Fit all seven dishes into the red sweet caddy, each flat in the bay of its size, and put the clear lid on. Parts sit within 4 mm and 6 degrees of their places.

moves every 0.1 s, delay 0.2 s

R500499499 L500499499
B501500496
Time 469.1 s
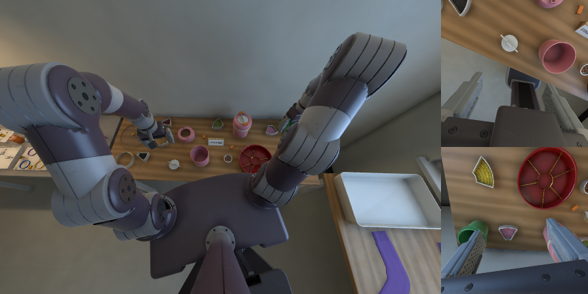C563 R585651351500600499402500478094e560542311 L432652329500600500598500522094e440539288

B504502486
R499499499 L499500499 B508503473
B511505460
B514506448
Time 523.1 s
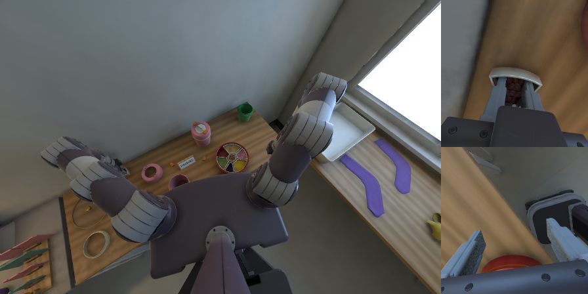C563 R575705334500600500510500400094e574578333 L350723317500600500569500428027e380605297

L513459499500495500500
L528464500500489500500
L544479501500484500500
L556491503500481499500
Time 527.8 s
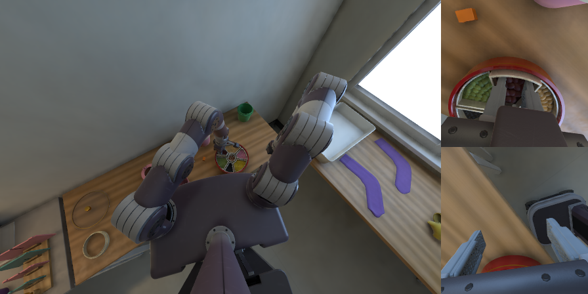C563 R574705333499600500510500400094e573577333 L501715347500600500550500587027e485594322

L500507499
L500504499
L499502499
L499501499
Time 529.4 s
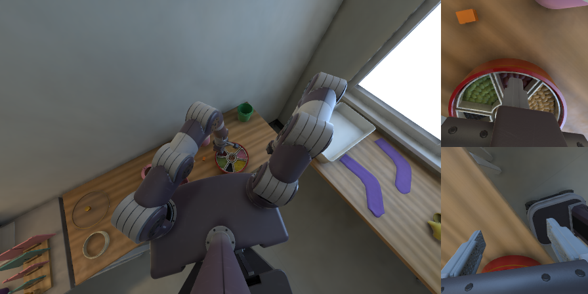C563 R574705333499600500510500400094e573577333 L500714346500600501550499587000e485594322

L448494476499500500540
L441499473500500500520
L439500472500500501500
L439501471
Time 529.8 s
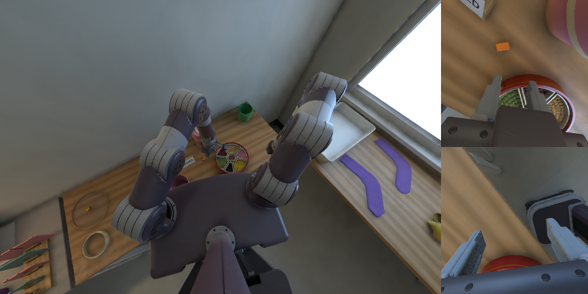C563 R574705334499600500510500400094e573577333 L482707339501600500550499587048e476582323

L439501470
L439501469
L438501470
L438500471
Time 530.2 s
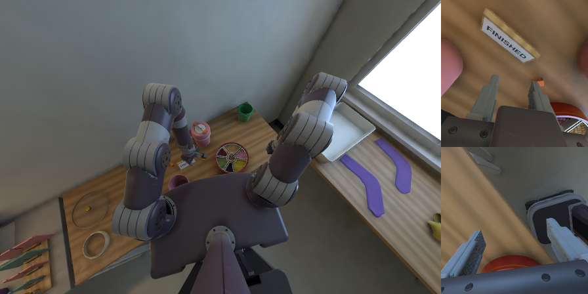C563 R574705333499600500510500400094e573577333 L457707327501600500550499587047e458580327

L439500471
L438500470
L438500470
L439500471
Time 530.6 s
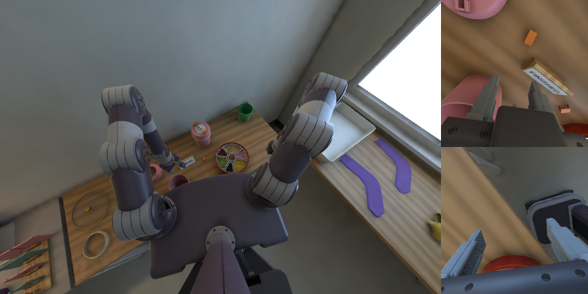C563 R574705333499600500510500400094e574577333 L431707316502600500550499587047e431580326

L439501470
L439500470
L439500471
L439500471
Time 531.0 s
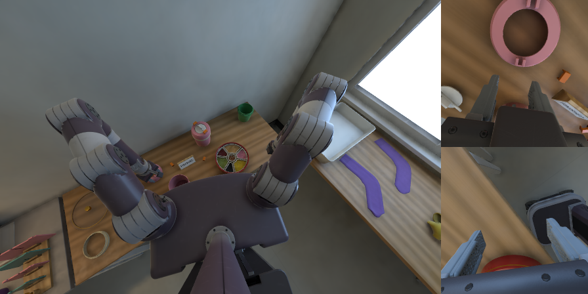C563 R575705334499600500510500400094e574577333 L406708304502600501550499587047e402581312

L440499471
L439499471
L439499472
L439499473
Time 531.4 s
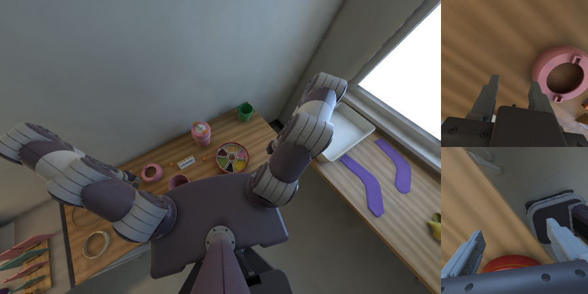C563 R575704334499600500510500400094e574577333 L380708292501600501550499587047e383580292

L438498473
L440499471
L441499471
L440499471
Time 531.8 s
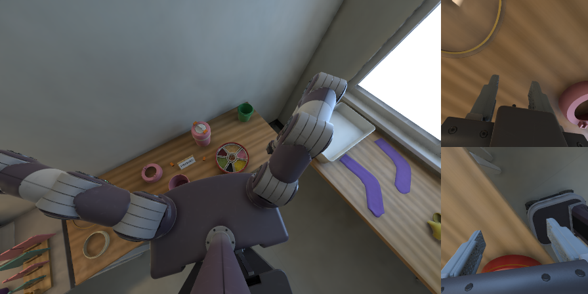C563 R575704334499600500510500400094e574577333 L354708281501600501550499587047e375583276

L442499472
L446499473
L457499478
L471499485
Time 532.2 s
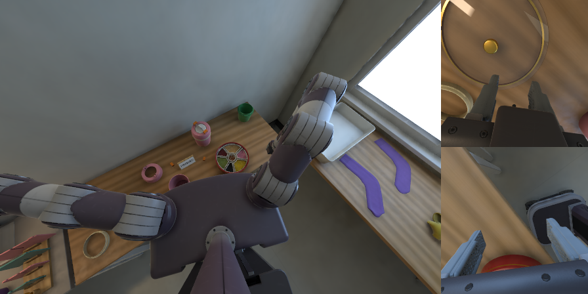C563 R575704334500600500510500400094e574577333 L329708270501600500550499587047e369592264

L485499492
L494499497
hold
hold
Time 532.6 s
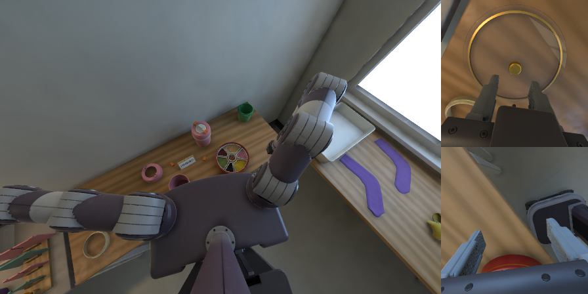C563 R575704334500600500510500400094e574577333 L318708265501600500550500587047e368602260

hold
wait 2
L502499500
hold
hold
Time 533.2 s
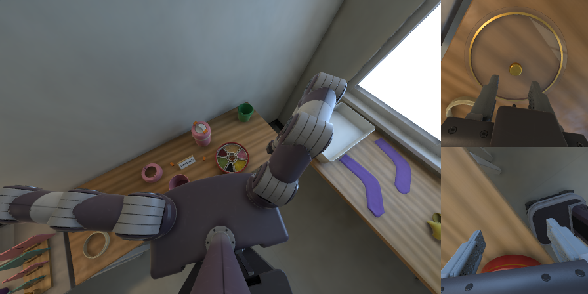C563 R575704334500600500510500400094e574577333 L318708265500600500550500587047e367602260

hold
L499506500
L498515501501500501500
L499523501
L499527500
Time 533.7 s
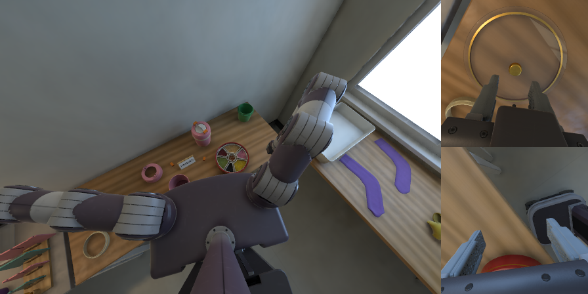C563 R575704334500600500510500400094e574577333 L317709265500600500550500587047e367604260

L500524500
L501518500
L501512500
L501507499500500500470
